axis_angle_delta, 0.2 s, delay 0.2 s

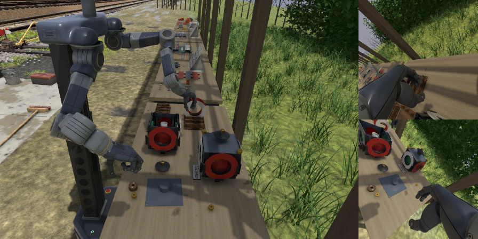R 294 -572 303, 0 0 -100, 87 50 0, 58, tips 15 10 124, 24 83 125, 6 83 125, -10 40 66, -21 39 59. L 535 64 244, 9 8 -99, -73 -67 -12, 23, tips 15 -28 125, 24 -66 126, 6 -66 126, -10 -40 66, -21 -40 60. Base. Camera 468 -1160 841, 1 87 -48, 100 2 5

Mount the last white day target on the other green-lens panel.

right position: 0.0 0.0 -0.1; rotation: 0.80 0.56 -0.24 0.1; gripper: 5.7; thumb: 0.0 0.0 0.0; index: 0.0 0.0 0.0; middle: 0.0 0.0 0.0; ring: 0.0 0.0 0.0; little: 0.0 0.0 0.0
left position: 1.8 9.9 -0.9; rotation: 0.00 0.00 1.00 15.9; gripper: 2.3; thumb: 0.0 0.0 0.0; index: 0.0 0.0 0.0; middle: 0.0 0.0 0.0; ring: 0.0 0.0 -0.1; little: 0.0 0.0 0.0
base: 0.0 0.0 0.0
